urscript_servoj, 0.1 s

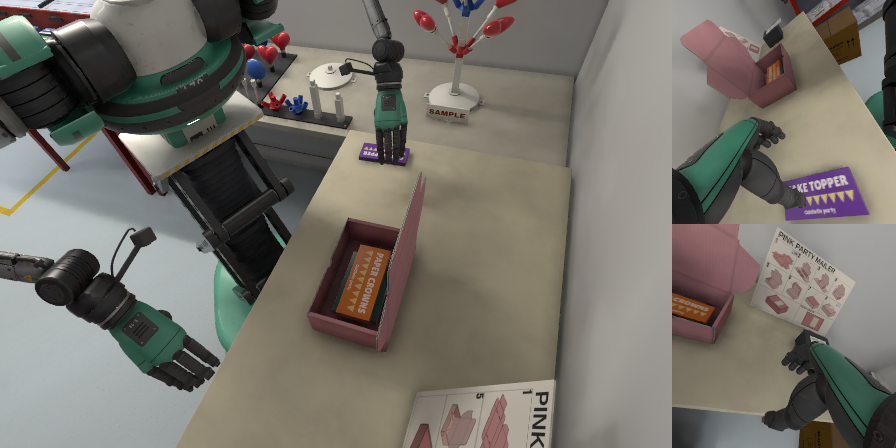R joints 104 90 -122 129 53 -39 48, 412 -275 151, 0 13 -99, 99 15 2, 73, tips 15 3 124, 21 91 125, 4 91 125, -13 91 122, -28 93 108. L joints 68 112 -107 129 109 -22 -57, 256 346 78, 1 0 -100, -69 73 -1, 85, tips 14 3 125, 21 -97 125, 4 -97 125, -13 -97 122, -27 -96 107. Torso joints 310. Base. Camera 792 -209 773, -51 34 -79, 67 73 -11
servoj([1.8082, 1.5720, -2.1210, 2.2491, 0.9294, -0.6811, 0.8398]) # right
rq_move(61) # right
set_thumb([0.015, 0.003, 0.124]) # right
set_index([0.021, 0.091, 0.125]) # right
set_middle([0.004, 0.091, 0.125]) # right
set_ring([-0.013, 0.091, 0.122]) # right
set_little([-0.028, 0.093, 0.108]) # right
servoj([1.1832, 1.9629, -1.8715, 2.2544, 1.8985, -0.3885, -1.0017]) # left
rq_move(28) # left
set_thumb([0.014, 0.003, 0.125]) # left
set_index([0.021, -0.097, 0.125]) # left
set_middle([0.004, -0.097, 0.125]) # left
set_ring([-0.013, -0.097, 0.122]) # left
set_little([-0.027, -0.096, 0.107]) # left
set_torso([0.310])
set_base([0.000, 0.000, 0.0000])

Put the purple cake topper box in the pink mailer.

servoj([1.8082, 1.5710, -2.1208, 2.2480, 0.9303, -0.6811, 0.8394]) # right
set_index([0.021, 0.090, 0.125]) # right
set_ring([-0.012, 0.091, 0.122]) # right
servoj([1.2875, 1.9888, -1.9628, 2.1613, 2.1075, -0.5605, -1.3948]) # left
set_little([-0.028, -0.098, 0.106]) # left
set_base([0.000, 0.000, -0.0002])
